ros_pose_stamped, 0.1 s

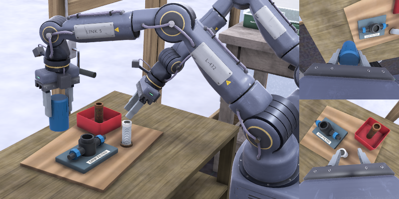R 588 17 125, 47 36 -80, 61 -79 0, 54. L 609 346 250, 0 0 -100, -34 -94 0, 53. Base. Camera -222 1300 837, 45 -79 -40, -86 -51 4
right_pose: {position: {x: 0.5883, y: 0.0166, z: 0.1253}, orientation: {x: -0.899, y: -0.306, z: -0.297, w: 0.102}}
right_gripper: {position: 0.0539}
left_pose: {position: {x: 0.6095, y: 0.3464, z: 0.2500}, orientation: {x: 0.985, y: -0.170, z: 0.001, w: 0.001}}
left_gripper: {position: 0.0530}
base: {forward: 0.0000, left: 0.0000, turn_left: 0.000}

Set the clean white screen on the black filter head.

right_pose: {position: {x: 0.5579, y: 0.0250, z: 0.1228}, orientation: {x: -0.895, y: -0.323, z: -0.289, w: 0.104}}
left_pose: {position: {x: 0.6094, y: 0.3464, z: 0.2496}, orientation: {x: 0.985, y: -0.170, z: 0.001, w: 0.001}}
left_gripper: {position: 0.0472}
base: {forward: -0.0001, left: -0.0001, turn_left: 0.000}
